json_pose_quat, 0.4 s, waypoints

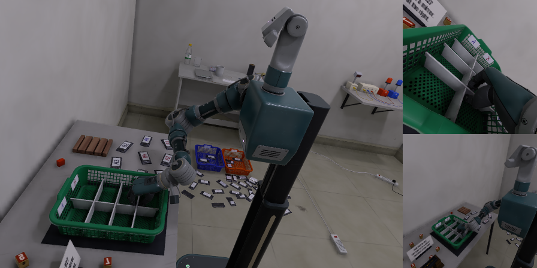R 422 88 35, 17 -12 -98, 98 7 17, 2, tips 14 37 124, 23 54 125, 6 53 125, -10 43 56, -22 42 51. Base. Camera 371 823 784, -13 -86 -49, -98 4 21
{"arm": {"position": [0.422, 0.088, 0.035], "rotation": [0.103, 0.681, 0.725, 0.017], "gripper": 0.002, "thumb": [0.014, 0.037, 0.124], "index": [0.023, 0.054, 0.125], "middle": [0.006, 0.053, 0.125], "ring": [-0.010, 0.043, 0.056], "little": [-0.022, 0.042, 0.051]}, "base": [0.000, 0.000, 0.000]}

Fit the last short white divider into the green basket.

{"arm": {"position": [0.421, 0.088, 0.053], "rotation": [0.104, 0.680, 0.725, 0.016], "gripper": 0.015, "thumb": [0.014, 0.032, 0.124], "index": [0.023, 0.062, 0.125], "middle": [0.006, 0.061, 0.125], "ring": [-0.010, 0.041, 0.060], "little": [-0.022, 0.041, 0.054]}}
